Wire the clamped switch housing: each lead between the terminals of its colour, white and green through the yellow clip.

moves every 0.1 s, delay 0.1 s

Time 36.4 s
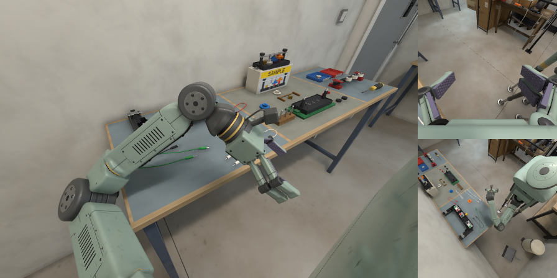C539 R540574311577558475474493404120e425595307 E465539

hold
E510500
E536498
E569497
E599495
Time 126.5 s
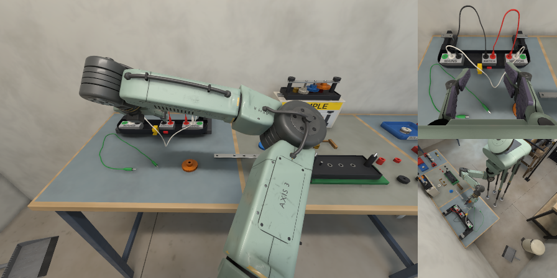C538 R452569372501567574600500498070e539550320 E500538

R499501500499504504460
R499503499497510508500
R499506499495517513500
R499509500494525518500
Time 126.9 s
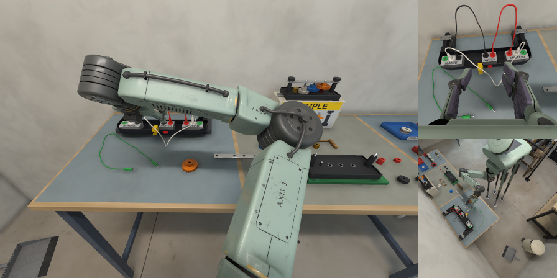C538 R452569372503569572599508489060e538551321 E500538

R498511500493532523500e487495504
R498512499492538526500e486492503
R498511499493541525500e486490502
R499513500494542524500e487491502
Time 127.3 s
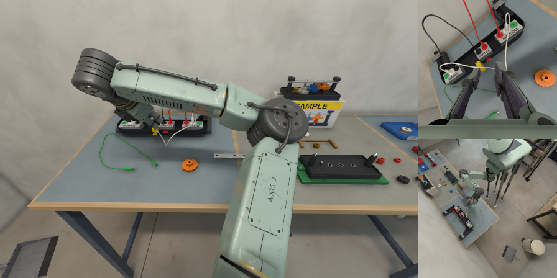C538 R451574371510579561575535443030e532550324 E500538

R500513500495544523500e487497504
R501513500496544521500e488496503
R501513500497545519500e488493501
R502512501497546517500e488497503
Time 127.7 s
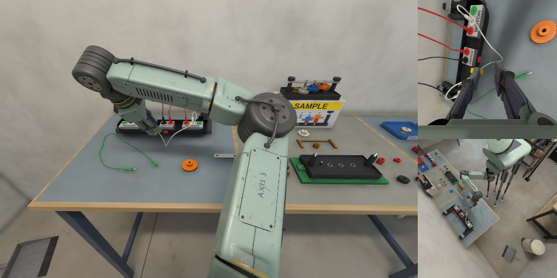C538 R451580371518587546513544411030e527548325 E500538

R502512501498546515500e487504506
R502514501499546513500e487507507
R501512500500541510500e490498502
R502511501500536508500e492491499
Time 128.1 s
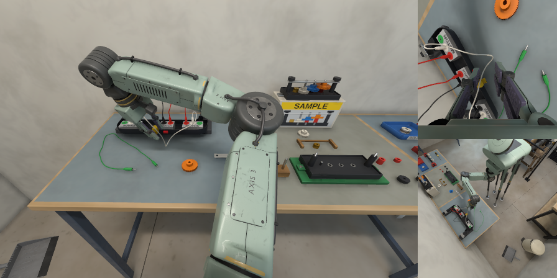C538 R452585372525592529446538425030e522548327 E500538

R501507501500525505500e495494499
R501506500500516503500e497499500
R501503500500507501500
hold
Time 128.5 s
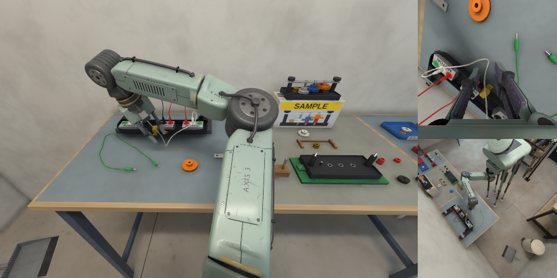C538 R452588372527594521423534446030e519546327 E500538

R500500500
hold
R500501500500501500493
R500504502500503500500
R501509504499505499490
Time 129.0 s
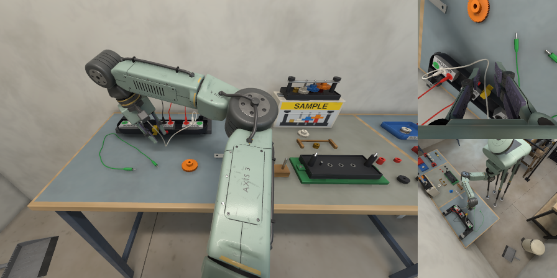C538 R452588372527594520422534448028e519546327 E500538

R502515506498507498500
R503520507498508499500
R504523507498507499500
R505523506499504499500
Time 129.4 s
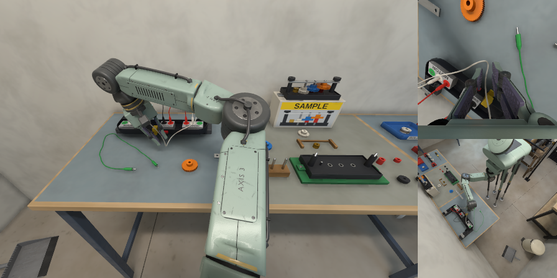C538 R454595375531594515417534455020e517550329 E500538

R505520504499502499500
R505515502500501500500e506504500
R503510501
R502505501500500500480
